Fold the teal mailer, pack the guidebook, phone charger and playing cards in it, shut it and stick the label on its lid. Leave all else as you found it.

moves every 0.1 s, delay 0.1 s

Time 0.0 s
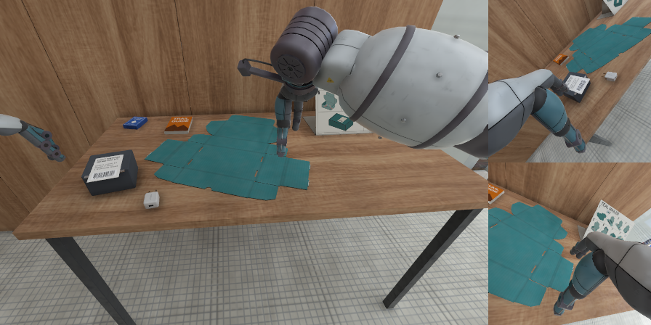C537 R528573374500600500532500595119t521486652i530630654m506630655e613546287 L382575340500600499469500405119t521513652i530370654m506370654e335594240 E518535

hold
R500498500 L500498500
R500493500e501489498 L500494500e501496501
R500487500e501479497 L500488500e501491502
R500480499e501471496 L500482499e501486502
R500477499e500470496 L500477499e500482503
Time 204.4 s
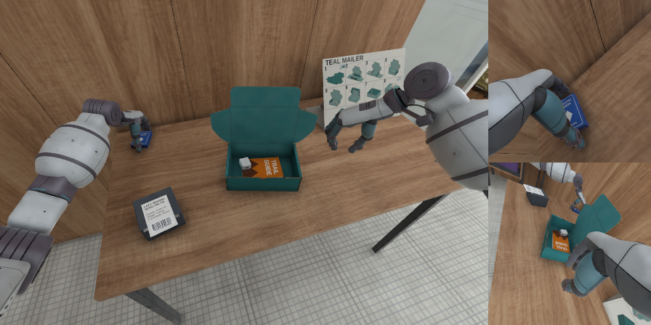C549 R579622371500600500407500537031t521532653i529583654m506584655e638602266 L391661427500600504503504400112t521508653i530375654m506376654e382616286 E502548

Lt500490500i500510500m500510500
Lt500489500i500510500m500511500
Lt500488500i500510500m500511500
Lt500496500i500511500m500511500
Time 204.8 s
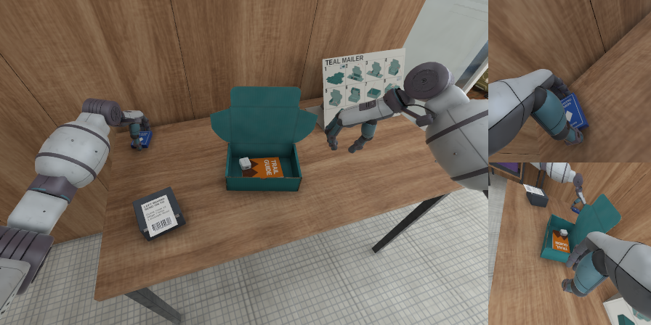C549 R579622371500600500407500537031t521532653i529583654m506584655e638602266 L391661427500600504503504400090t521498653i530388655m506388654e382616286 E502548

Lt500497500i500501500m500499500
Lt500491501i500502500m500499500
Lt500484501i500503501m500499500
Li500506501m500503500
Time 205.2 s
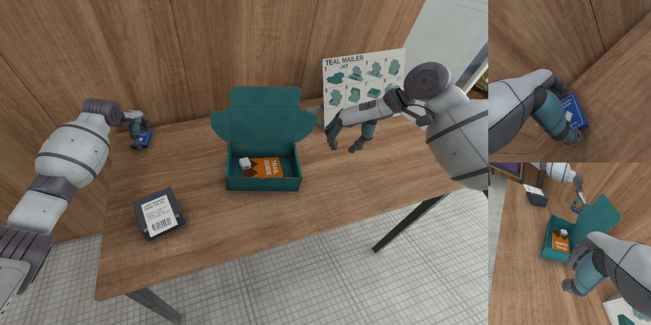C549 R579622371500600500407500537031t521532653i529583654m506584655e638602266 L391661427500600504503504400089t521498653i530389654m506389654e382616286 E502548

L500498500502500500500t501486501i500509501m500505500
L500492500504500500500
L500483499507500500500
L499472497511500500500
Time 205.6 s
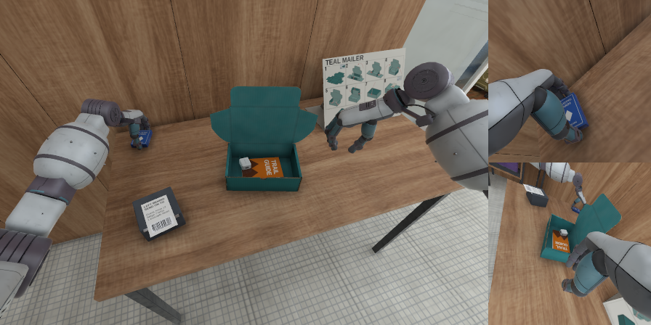C549 R579622371500600500407500537031t521532653i529583654m506584655e638602266 L391660427500600507503507400087t521497653i530389655m506389655e381616285 E502548

L500467496514500500500
L501464496515500500500
L500472497512500500500
L500486499
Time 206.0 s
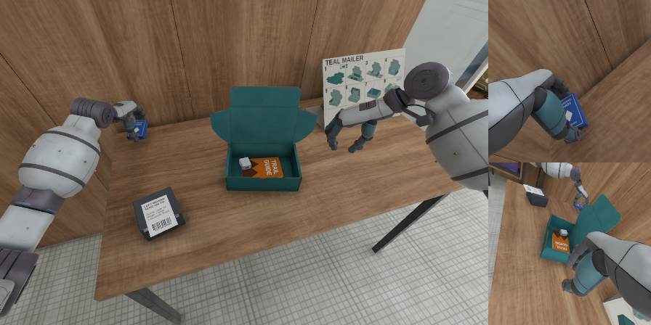C549 R579622371500600500407500537031t521532653i529583654m506584655e638602266 L391645427499596526503526404087t521497653i530389655m506389655e377619278 E502548

hold
hold
hold
L501486498e494494501
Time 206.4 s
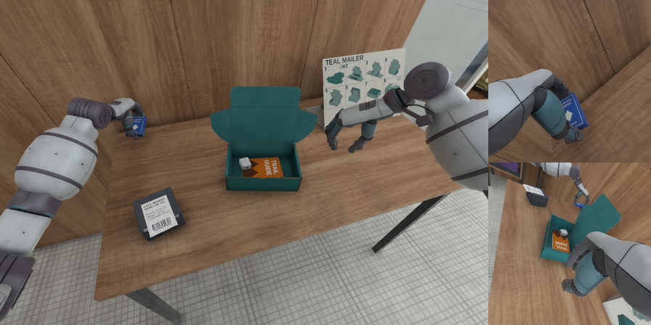C549 R579622371500600500407500537031t521532653i529583654m506584655e638602266 L391643427499596529503529404087t521497653i530389655m506389655e376620275 E502548

L504474495500501501500
L516471484499505501500
L530481472498508501500
L539490463498510501500
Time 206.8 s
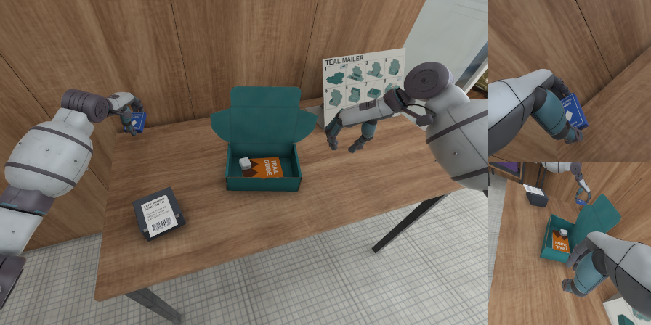C549 R579622371500600500407500537031t521532653i529583654m506584655e638602266 L395635423500596528499528404087t521497653i530389655m506389655e373617275 E502548

L541496460497511501500
L542500459497512501500
L543501460497512501500
L543501460497512501500
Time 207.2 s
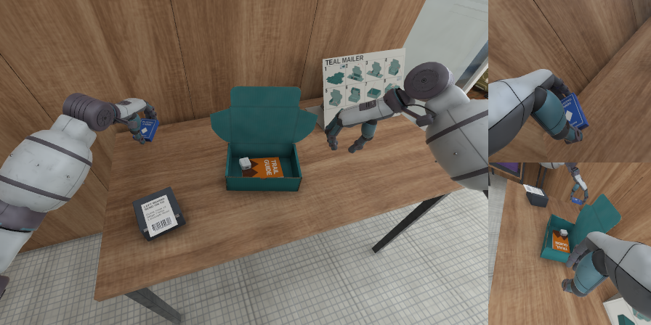C549 R579622371500600500407500537031t521532653i529583654m506584655e638602266 L411633407501597526484526405087t521497653i530389655m506389655e368619267 E502548

L543500460496512500500
L543500460496512501500
L544501461496512501500
L546500464497513501500
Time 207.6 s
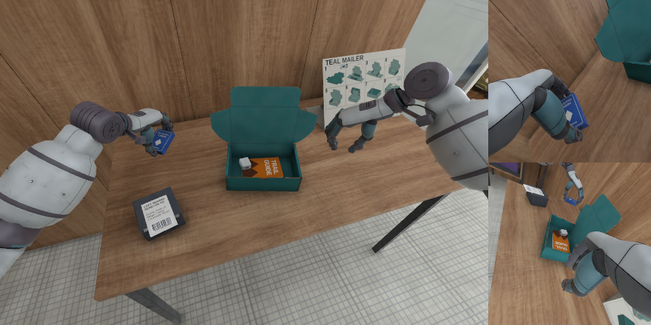C549 R579622371500600500407500537031t521532653i529583654m506584655e638602266 L429633391503598522468521408087t521497653i530389655m506389655e366620261 E502548

L549501468497513501500
L553501475496513501500
L556500482496513501500
L557499490496513501500
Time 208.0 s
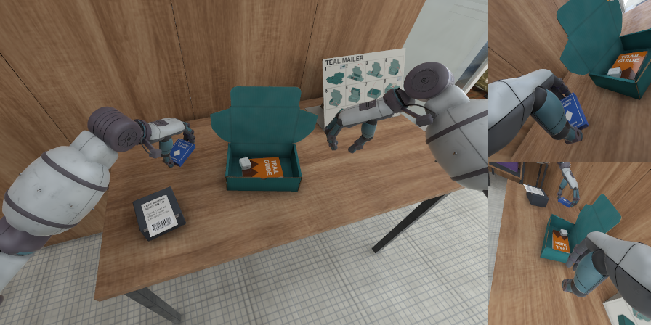C549 R579622371500600500407500537031t521532653i529583654m506584655e638602266 L449633379505598517452517414087t521497653i530389655m506389655e367621261 E502548

L558499496497512501500
L559499501497512501500
L559500503497512501500
L559499504498512501500
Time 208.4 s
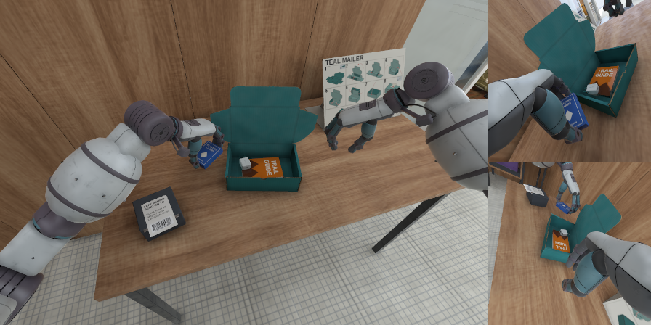C549 R579622371500600500407500537031t521532653i529583654m506584655e638602266 L469633376505599513440513421087t521497653i530389655m506389655e378623273 E502548

L559499504498511500500
L559499504498511501500
L558499504497511501500
L559499503498512501500
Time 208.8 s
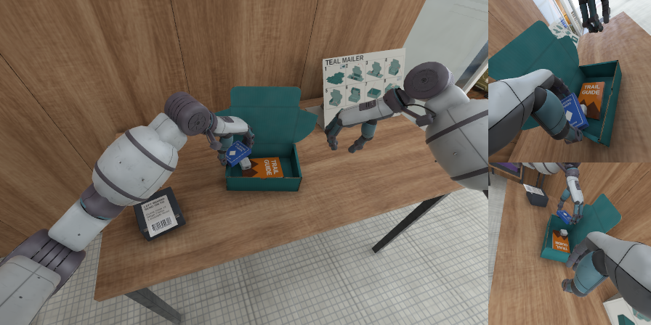C549 R579622371500600500407500537031t521532653i529583654m506584655e638602266 L496633378505600508426509433087t521497653i530389655m506389655e394624286 E502548

L558501503498512501500
L556508503498511501500
L550516504498509500500
L533529502499506500500
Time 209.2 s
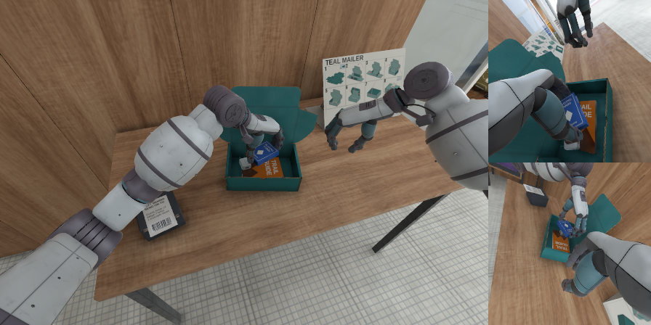C549 R579622371500600500407500537031t521532653i529583654m506584655e638602266 L516634379504600504417505444087t521497653i530389655m506389655e411623298 E502548

L515537501500503500500
L502535500
L499525500
L500517500
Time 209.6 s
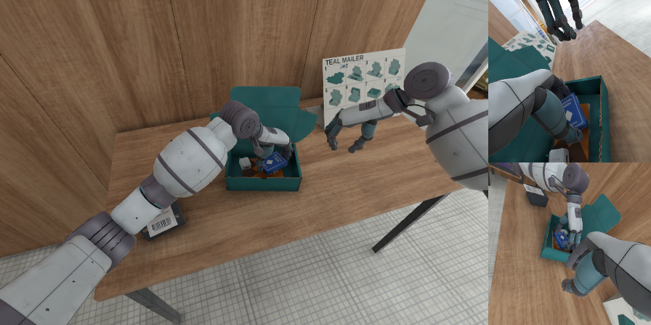C549 R579622371500600500407500537031t521532653i529583654m506584655e638602266 L525647379503600502414504449087t521497653i530389655m506389655e418626297 E502548

L500515500
L500515500
L500513500
L500508500
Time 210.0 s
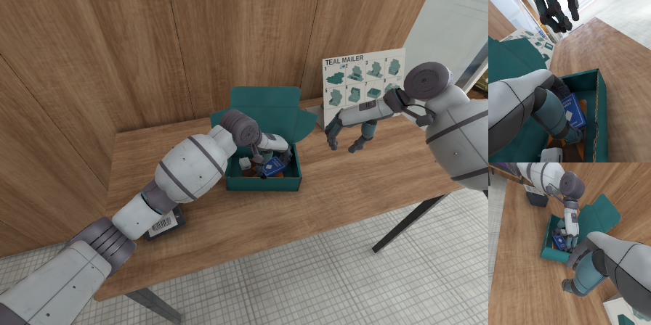C549 R579622371500600500407500537031t521532653i529583654m506584655e638602266 L525654379504600502414505449087t521497653i530389655m506389655e418628295 E502548

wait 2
L500502500
hold
Lt500493500i499504500m500502500
Lt501500500i500500501m500501500
Lt500501500i500499500m500499500
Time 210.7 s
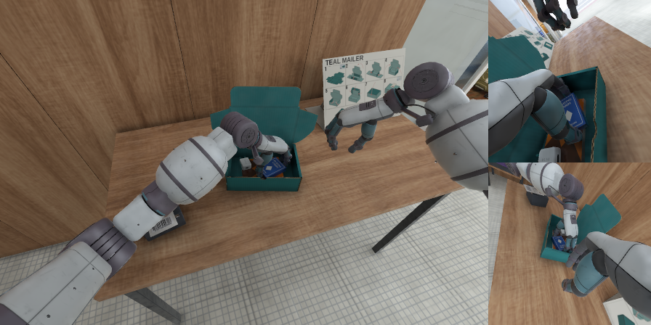C549 R579622371500600500407500537031t521532653i529583654m506584655e638602266 L526656379504600503414505449088t521497653i530388655m506389655e418628294 E502548

hold
Lt500501500i500499500m500499500
Lt500501500i500499500m500498500
Lt500505500i500495500m500495500
Lt500508500i500494500m500493500
Lt500508500m500494500
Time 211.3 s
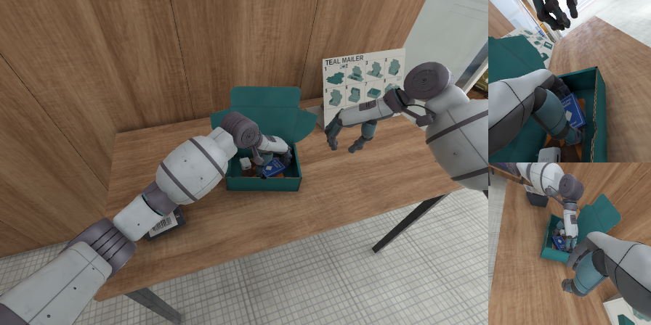C549 R579622371500600500407500537031t521532653i529583654m506584655e638602266 L526656379504600502414504449093t521499653i530386655m506386655e418628295 E502548

L499501500t501506500i500497500
L499498500
L499493500
L500485500
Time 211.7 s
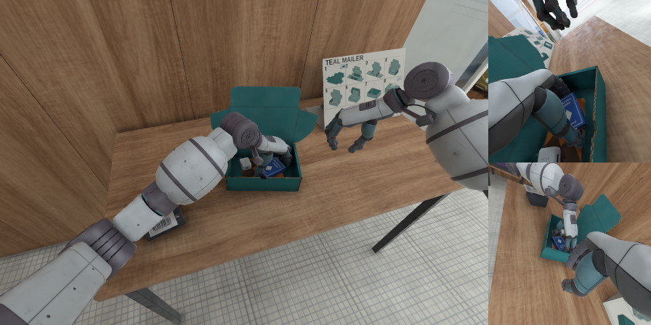C549 R579622371500600500407500537031t521532653i529583654m506584655e638602266 L525656379504600502414504449107t521508653i530380655m506380655e418628294 E502548

L500478500t500497500
L500470500t500496500i500500499
L500462499
L500460496
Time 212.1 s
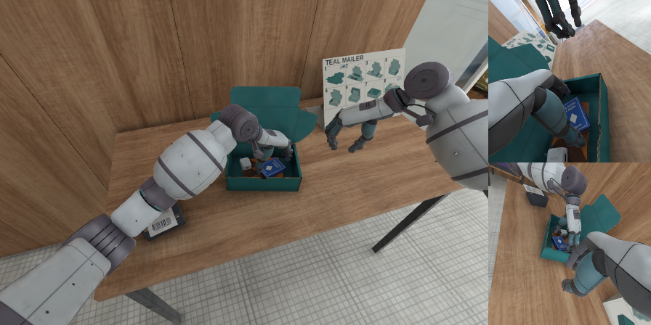C549 R579622371500600500407500537031t521532653i529583654m506584655e638602266 L525648379504600503414505449105t522506653i530380655m506380655e418626297 E502548

L500464493
L500477492
L500489496
L500498499
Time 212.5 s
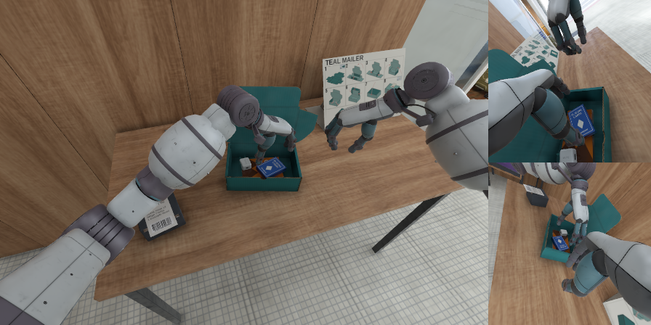C549 R579622371500600500407500537031t521532653i529583654m506584655e638602266 L525635377504600503414505449104t522505653i530380654m506380655e417622300 E502548

hold
hold
R494496502502494499500t501498501i500503501m500503500 L492494502502507502500t499498500i500503500m500501500
R488492504504488497500t501494501i500506501m500506500 L484488504504514503500t499495500i500507500m500505500
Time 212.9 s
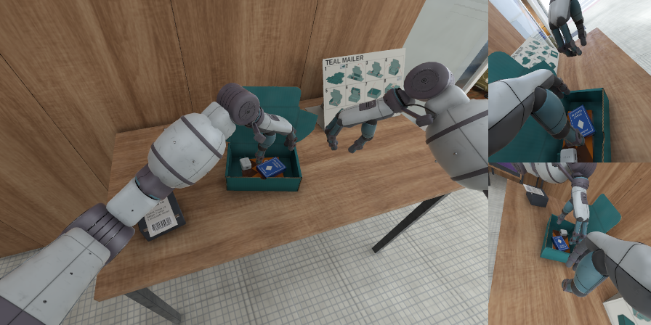C549 R579622371500600500407500537031t521532653i529583654m506584655e638602266 L525633377504600503414505449104t522505653i530380654m506380655e417622300 E502548

R484490507505484496500t500491500i500509500m500509500 L478484506504518504500t500492500i500510500m500508500
R484491507505484496500t500490500i500511500m500510500 L478486505504519504500t500490500i500511500m500510500
R484491507505484497500 L479486505504519504500t500489500i500511500m500511500
R485490506505484497500t500496500 L479485505505518505500t500489500i500511501m500511500
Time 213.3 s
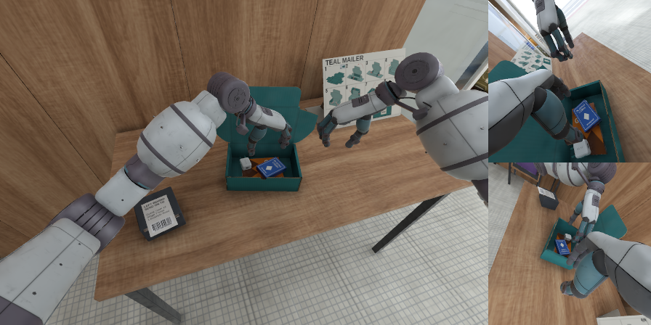C549 R574619374504600507402502518049t521523653i529592655m506593655e635601272 L518628379500600508405503469087t522497653i530390654m506387655e412616304 E502548

R486490506505484497500 L480485504504518505500t500489500i500506500m500511500
R485490506505484496500 L479485505504518505500t500492500i500505500m500505500
R485491506505484496500 L479486505504518504500t500497500i500503500m500505500
R485490506505484497500 L478485505505518504500t500498500
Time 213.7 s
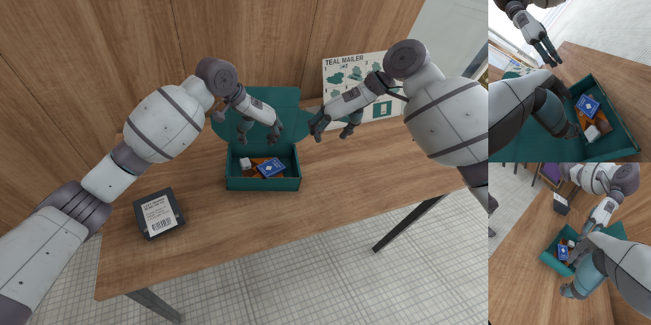C549 R568615377506599515400506496056t521520653i529597655m506596655e630599280 L509622381497599516400498495063t522484653i530401654m506400655e407609308 E502548

R485491506505484497500 L478485505504518505500i500502500
R485490506505484496500 L479485504504518505500t500501500i500501500
R485491506505484496500 L480485504504518505500t500499500
R486491506505484497500 L479486505504518504500i500499500
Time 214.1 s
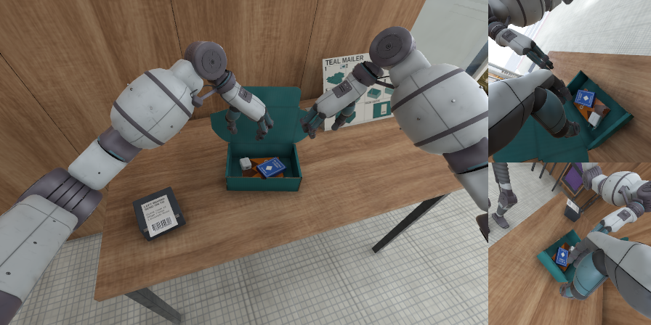C549 R562611380506597523404512474057t521520653i529597655m506596655e626596287 L501616383496597523402492520059t522482653i530403655m506403655e403602311 E502548

R486491507505484497500 L478485505504518505500
R486490508505484497500 L479485505505518505500
R486490511505485496500 L479485506505518505500
R486490516505485496500 L479486509504518504500
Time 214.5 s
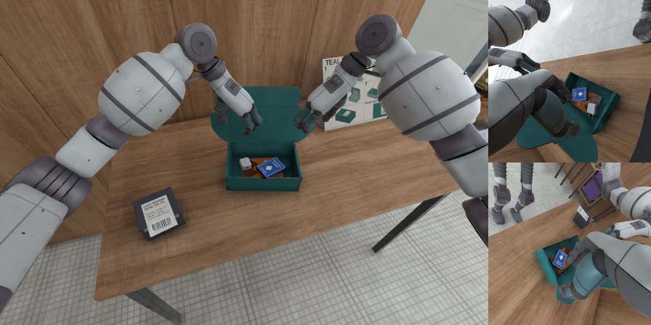C549 R556607382504595530412518457057t521520653i529597655m506596655e621593293 L493611385497595530410485541059t522482653i530402655m506403655e400595313 E502548

R488491526504487497500 L480486518504517504500
R492493535503491498500 L482487528504514504500
R496501534501496499500 L490494536502509503500
R499511527 L497503536
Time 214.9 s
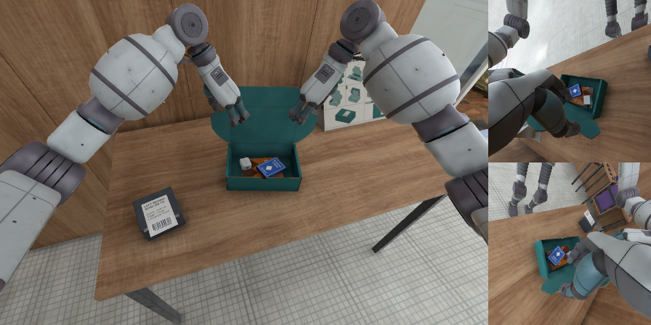C549 R551603393501593537423525441057t521520653i529597655m506596655e613587302 L484604393501593537425476562059t522482653i530402655m506403655e400588317 E502548

R501520515 L501515524
R502523505501500500500 L501523510
R500524499 L500528501
R500522498 L500526499
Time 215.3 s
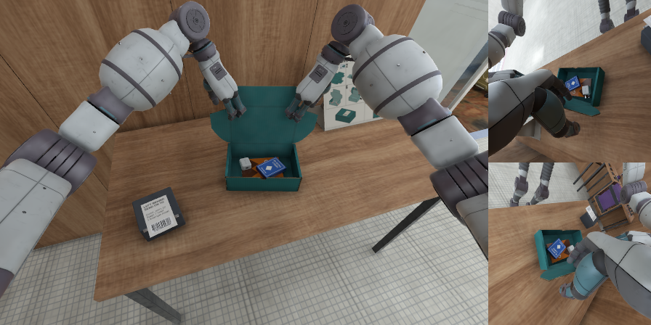C549 R551610400501593537424525440057t521520653i529597655m506596655e609587305 L483609402502593537428476565059t522482653i530402655m506403655e404585320 E502548

R499514499 L500516500
L500507500
R500500501
R501500500
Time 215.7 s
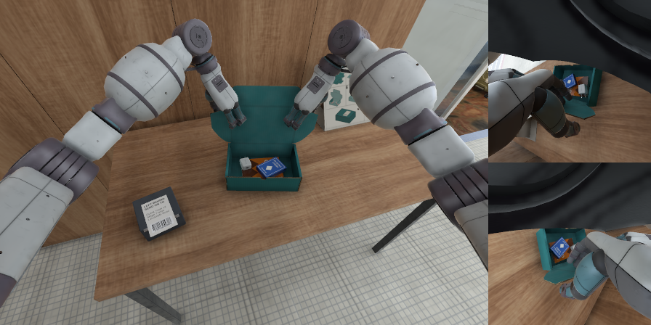C549 R551616400501593537424525440057t521520653i529597655m506596655e609590303 L484616402501593537427475564059t522482653i530402655m506403655e404589318 E502548

hold
hold
R499499499500505502500 L501500499500495498500
R498499497500511504500e508505492 L503499497500489496500
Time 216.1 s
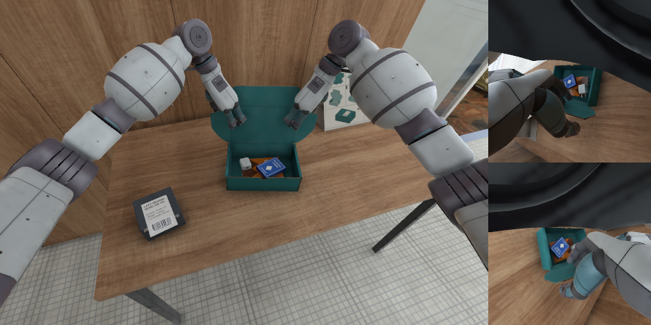C549 R551616400501593537424525440057t521520653i529597655m506596655e609590304 L484616402501593537427475564059t522482653i530402655m506403655e404589318 E502548

R497499495500514506500 L503499496500486495500
R497498495500514506500 L503498495500486494500
R497498495500515507500 L502498495500485493500
R498498495500516507500 L502498495500484493500e486511488
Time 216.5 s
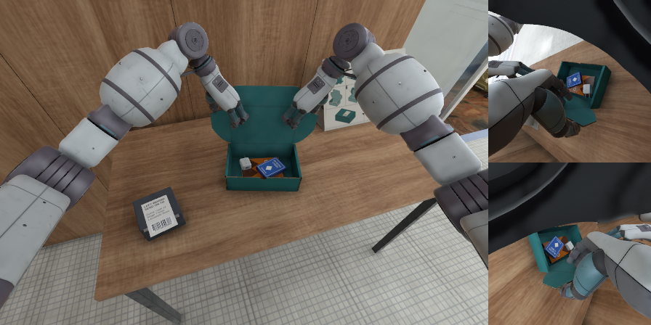C549 R550615399502593537414520454057t521519653i529597655m506596655e612593300 L484615401500593537416480551059t522482653i530402655m506402655e401593316 E502548

R499498495500514506500 L501498495501486494500
R499498495501512505500t501501500m499500500 L501498495501489495500m500500499
R499498495501510505500t502501500 L501498495500490495500
R499499495500510505500t503501500 L502499495500490495500m499501499
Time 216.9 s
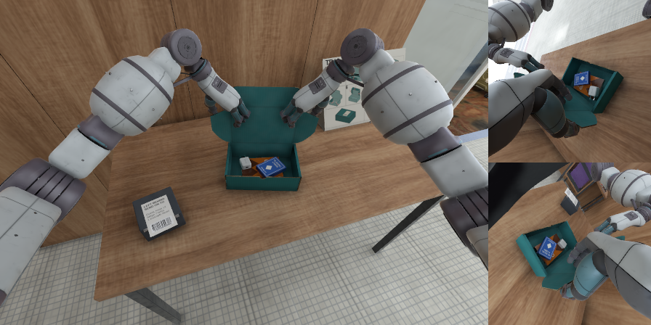C549 R549614397502593537405513472058t520519653i529597655m507597655e615598295 L485614399500593538407487534059t520482653i530402655m506402655e397596311 E502548

R499499495500510504500m499499499 L502499495500490495500t502499500
R498498496501511504500m498499499 L502498495500489496500t503499500
R498498496501511504500t504501500 L502498496500489496500m499502500
R497498496501511505500 L503499496501489495500t504499500
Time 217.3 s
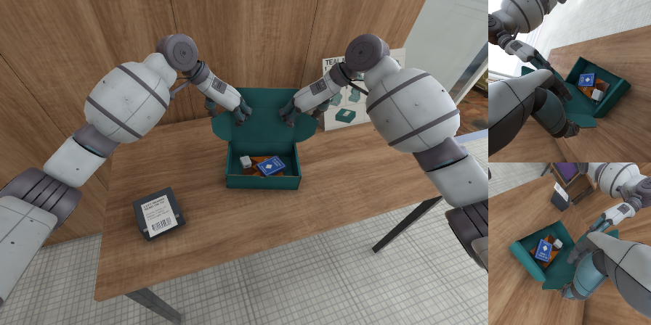C549 R549614395502593537402509483058t519519653i529597655m506597655e618601291 L486614397501593537403492523060t519482653i530402655m506402654e394600308 E502548

R496498495500513506500t505501500m499498500 L504498495501487494500
R494498494500514507500 L506498493501485494500t504499500
R492498492501514506500 L508498492500486494500t504499500m499500500
R490498491501512505500 L510499491500489495500t504499500
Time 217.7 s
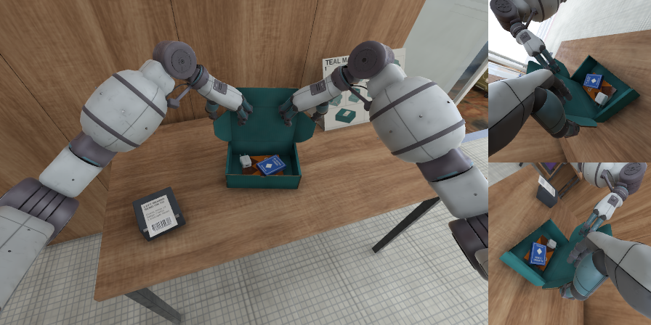C549 R547613393501593537400501502057t521519653i529597655m505596654e619605286 L487613395500593537400499503058t520482653i530402655m506404654e392604304 E502548

R489499492501509504500m499501500 L511498491500492496500m499498501
R488498493500506503500m500502500 L512498492501494497500m499498501
R486500493500504502500t502503500 L513500493500496498500t502497500m499498501
R484500494m500503501 L515500494500498499500
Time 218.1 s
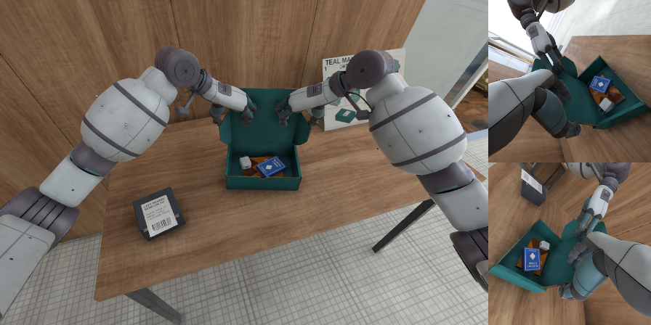C549 R544613390501593537401496514058t522518653i529597655m505594654e620609283 L491612392501593537400504492060t523483653i530402655m505404654e392607301 E502548

R484500496t500505500m500501501 L516500495t501496500
R485500497500499499500 L515500496t500495500m501500500
R490500499t499506500m501500500 L510500498500501501500
R497499500 L503500499t499495500
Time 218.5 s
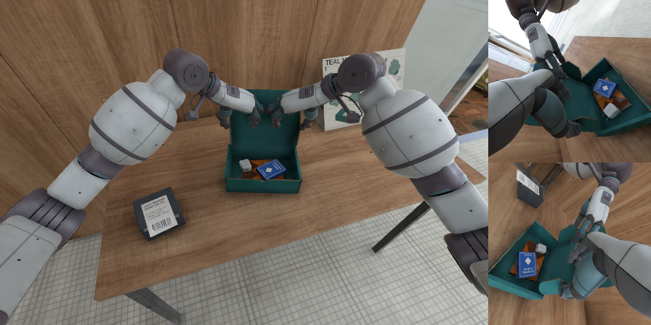C549 R537613388501593537401495516059t524517654i529597655m505597655e618610283 L497613390501593537401505489061t523484653i530402655m505403655e395609302 E502548

R506499501500500501500t498505499 L494499501500500500500t499495499
R513500502500501501500t498505499 L487500503500499499500
R517500504500500500500 L483500505500500500500t499496499
R517500506500498499500 L484500506500502501500t499497500
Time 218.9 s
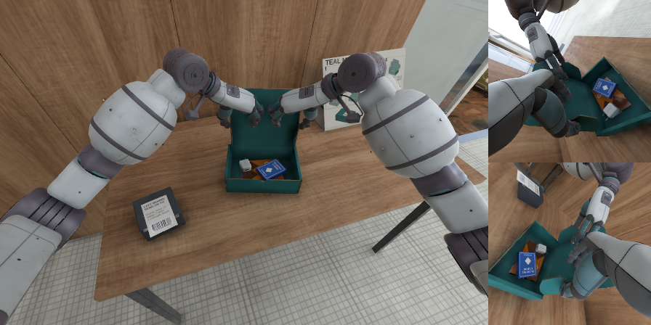C549 R539613388501593537402494517056t522520653i529597655m506597655e618610283 L495613390501593537401505489058t522481653i530402655m506403655e394608302 E502548

R515500508500495498500t499502500 L486500508500505502500
R512502508500493497500t499501500 L488501509500506503500t500499500
R508501505t499500500 L492501506500505502500
R503501502t500499500 Lt500501500
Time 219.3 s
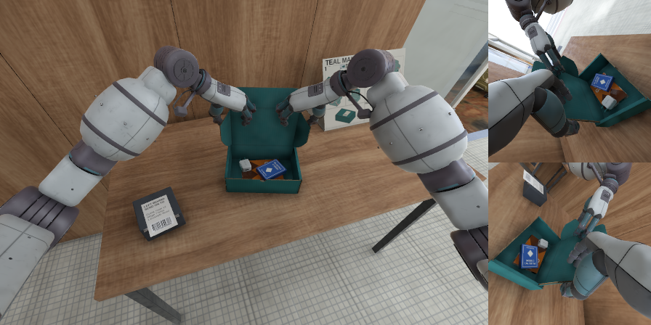C549 R544612391501593538401496512054t521522653i529597655m506597655e620607283 L490613393501593537400504493056t522479653i530402655m506403655e392606302 E502548

Rt501497501 Lt500502500m500500499
Lt500503500
Rt501498500
Rm499499500
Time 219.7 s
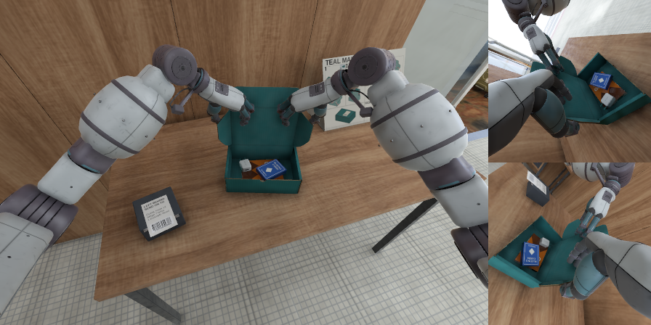C549 R546613392501593537400497509056t521520653i529597655m506597655e620607284 L489613394501593537400503497057t521480653i530402655m506403654e392606302 E502548

hold
R501497500500499499500t500498500i500501500m499501500 L500498500t500502500i500498500m500498500
R502485498500498499500t500494500i500505499m500505499 L499489500500502501500t500506500i500495500m500494500
R503473497t500491500i500508500m500510499 L496478499500504502500t500509500i500492500m500491500
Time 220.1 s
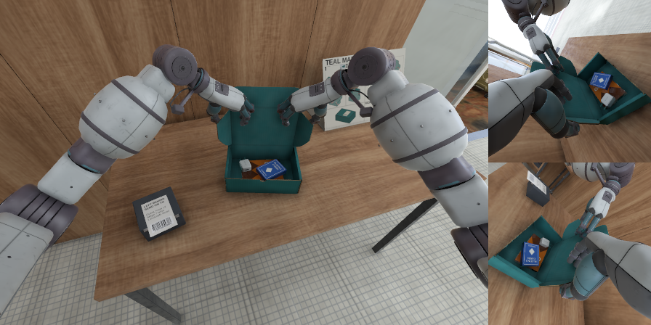C549 R546613391501593537400498509058t521519653i529597655m505597655e620607284 L489613394501593537400503496059t521482653i530402655m506402654e392606302 E502548

R501466497501502503500t500489500i500511500m500512500 L492467498500505502500
R497470498503506506500t500489500i500511500m500511500 L486465496500505502500i500496500
R493480499504510509500t500489500i500511500m500510500 L475471496500504501500
R491489500505513512500m500507500 L466481496
